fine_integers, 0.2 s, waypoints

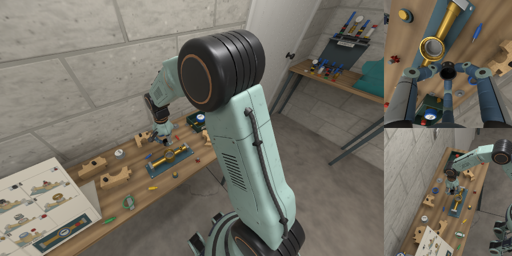R 468 20 101, 1 0 -100, 100 2 1, 30, tips 0 -22 146, 20 12 146, -21 12 146. Base. Camera 38 163 655, 56 -40 -73, -58 -81 0
46828,1987,10141,21897,22393,181,2997,0,-2229,14624,1964,1169,14617,-2058,1198,14595,0,0,0

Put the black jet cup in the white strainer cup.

42793,3144,10319,22702,21685,20,1536,0,-1428,14318,959,537,14197,-1043,631,14158,15,-1,-1
